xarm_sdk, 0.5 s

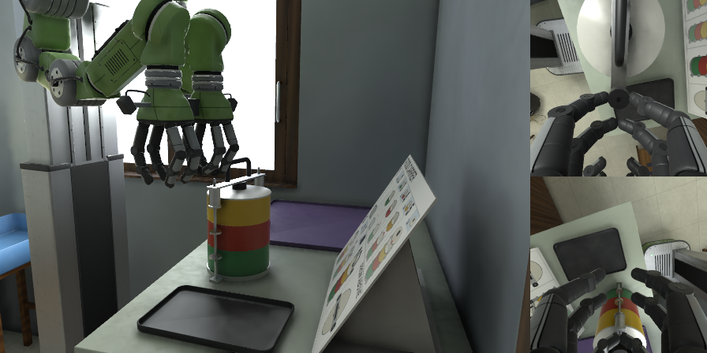R 441 -304 250, -1 0 -100, -99 13 1, 32, tips 19 -24 147, 18 24 147, -18 24 146, -18 -24 146. L 457 -191 247, 0 0 -100, 99 -13 0, 22, tips 18 19 146, 18 -19 147, -18 -8 143, -18 7 143. Base. Camera 878 -874 384, -40 90 -19, 91 40 1
right.set_servo_cartesian([441.1, -304.3, 249.8, 179.6, 0.1, -97.4])
right.set_gripper_position(217)
right.move_thumb(18.7, -24.1, 146.8)
right.move_index(18.4, 24.1, 146.8)
right.move_middle(-18.4, 24.4, 146.5)
right.move_ring(-18.4, -23.9, 146.3)
left.set_servo_cartesian([456.8, -191.0, 247.3, -179.8, -0.2, 82.4])
left.set_gripper_position(150)
left.move_thumb(18.4, 18.8, 146.2)
left.move_index(18.4, -19.4, 146.5)
left.move_middle(-18.4, -7.7, 142.8)
left.move_ring(-18.4, 6.9, 142.7)
base.move(0.0, 0.0, 0.0)

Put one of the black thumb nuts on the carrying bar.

right.set_servo_cartesian([440.7, -304.0, 250.1, 179.7, 0.1, -97.5])
right.set_gripper_position(216)
right.move_thumb(18.0, -24.2, 146.8)
right.move_index(18.4, 24.5, 146.9)
right.move_middle(-18.4, 24.2, 146.5)
right.move_ring(-18.4, -24.4, 146.3)
left.set_servo_cartesian([457.6, -189.9, 237.3, -179.8, -0.1, 82.4])
left.set_gripper_position(47)
left.move_thumb(18.4, 10.5, 143.2)
left.move_index(18.4, -6.6, 142.7)
left.move_middle(-18.4, -6.6, 142.7)
left.move_ring(-18.4, 5.7, 142.4)
base.move(0.0, 0.1, 0.0)
